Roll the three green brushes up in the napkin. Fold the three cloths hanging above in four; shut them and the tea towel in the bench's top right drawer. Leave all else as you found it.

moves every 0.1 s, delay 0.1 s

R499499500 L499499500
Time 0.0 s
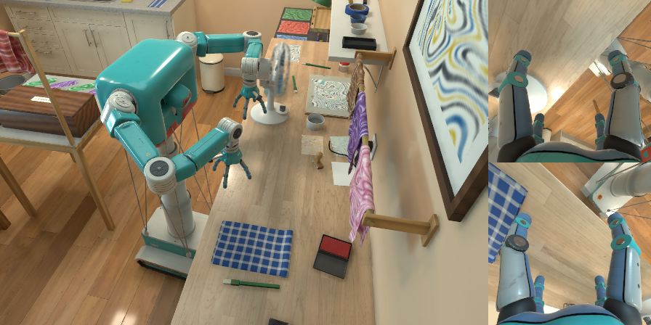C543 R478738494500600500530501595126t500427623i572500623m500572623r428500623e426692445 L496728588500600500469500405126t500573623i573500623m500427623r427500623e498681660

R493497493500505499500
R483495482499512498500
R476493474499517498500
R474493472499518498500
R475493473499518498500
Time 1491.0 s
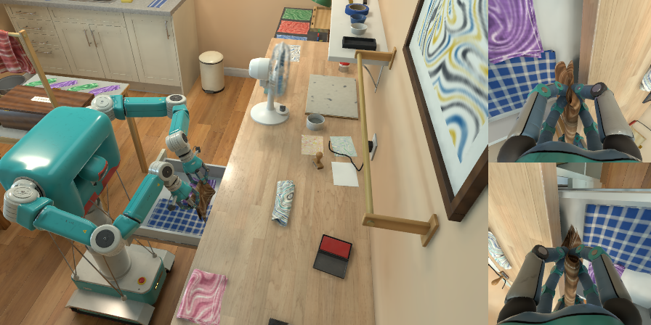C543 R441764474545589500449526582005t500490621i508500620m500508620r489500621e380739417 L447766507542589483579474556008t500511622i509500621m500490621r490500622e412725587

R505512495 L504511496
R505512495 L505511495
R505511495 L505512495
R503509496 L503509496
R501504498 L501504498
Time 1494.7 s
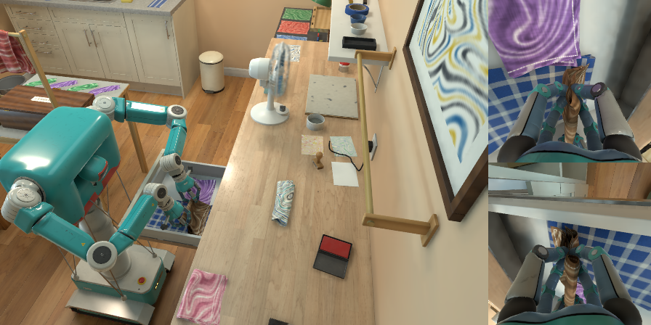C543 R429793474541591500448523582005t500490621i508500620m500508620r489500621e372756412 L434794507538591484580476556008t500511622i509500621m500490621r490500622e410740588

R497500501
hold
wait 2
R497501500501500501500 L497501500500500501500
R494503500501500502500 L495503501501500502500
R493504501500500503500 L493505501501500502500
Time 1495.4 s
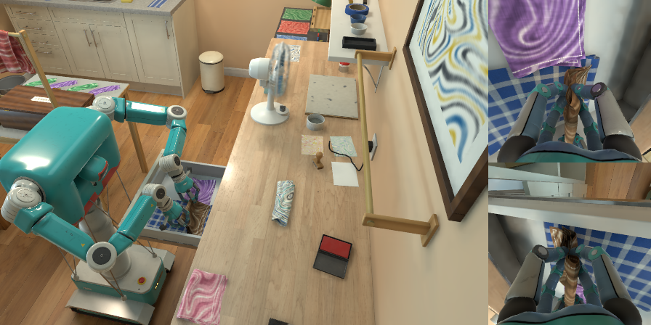C543 R427794474541591501448523582005t500490621i508500620m500508620r489500621e371757412 L433795507537591484580477556008t500511622i509500621m500490621r490500622e409741588

R494504501500500503500 L493504501500500502500
R494504501 L493504501500500502500
R493504501501500502500 L494504501501500502500
R493504501501500503500 L493504501501500503500
R493504501501500503500 L493504502501500503500
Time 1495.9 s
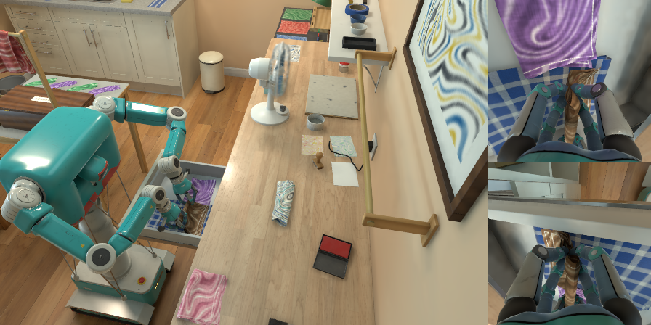C543 R424797475537593502447520582005t500490621i508500620m500508620r489500621e370759412 L430798507533593485581480555008t500511622i509500621m500490621r490500622e409742588

R493504502500500503500 L493504502500500503500
R493503501500500503500 L493504501500500503500
R496501501 L496501501500500502500
hold
R499499500
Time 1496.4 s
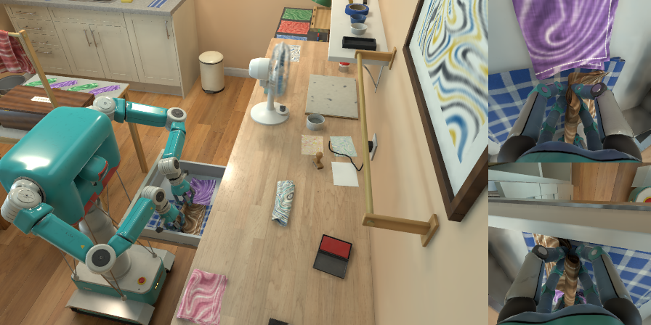C543 R421800475532595502446516583005t500490621i508500620m500508620r489500621e369760412 L427801508528595485582484555008t500511622i509500621m500490621r490500622e408744588

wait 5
L499499500
hold
Rt500510495
Rt500506497i493500496m500492495r510500494 Lt500499499i499500499m500503498r503500498
R498498500t500499500i502500501m500502500r501500499 L498499501t500503500i504500501m500497500r497500500
Rt500494501i508500503m500508502r494500501 Lt500506501i508500502m500493501r493500501
Rt500493502i510500504m500509503r493500502 Li508500503m500493502r493500502
Rm500509503 Li505500502
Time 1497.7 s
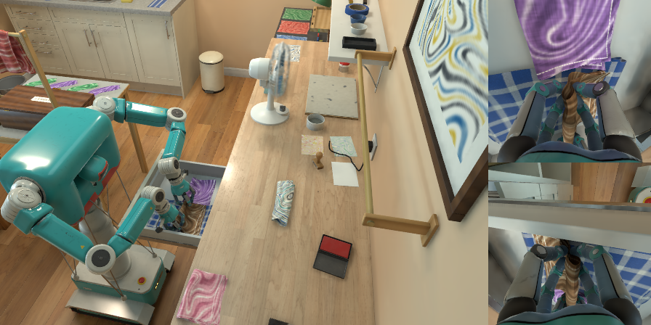C543 R421800475532595502446516583013t500486622i512500621m500512621r487500622e369760412 L426801508528595485582484555016t500515622i514500622m500486622r486500622e408744588

R499499501t500497501i505500501r496500501 L499498500t500502501i504500501m500496501r497500501
R498499501501500502500m500502500 L498498500501500501500i502500500r498500500
R496499501t500498500i502500500m500502500r498500500 L496498500501500503500t500503500i503500500m500497500r497500500
R495498501500500503500r498500500 L495498500501500503500t500502500i502500500r498500500
R495498501500500503500t500497500i503500500m500502500r497500500 L495498501500500503500t500503500i503500500m500498500r497500500
